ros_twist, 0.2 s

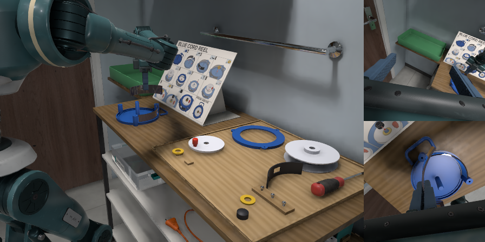R 566 -165 116, -1 0 -100, -86 -50 1, 2. L 451 265 417, 87 -31 -38, -34 -94 -1, 110. Base. Camera -541 -697 459, 88 30 -38, 32 -95 0

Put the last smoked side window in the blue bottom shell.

right_twist: {linear: {x: 0.078, y: 0.144, z: -0.035}, angular: {x: 0.01, y: 0.00, z: -0.55}}
right_gripper: {position: 0.000}
left_twist: {linear: {x: 0.000, y: 0.000, z: 0.000}, angular: {x: 0.00, y: 0.00, z: 0.00}}
left_gripper: {position: 0.110}
cmd_vel: {linear: {x: 0.000, y: 0.000}, angular: {z: 0.00}}
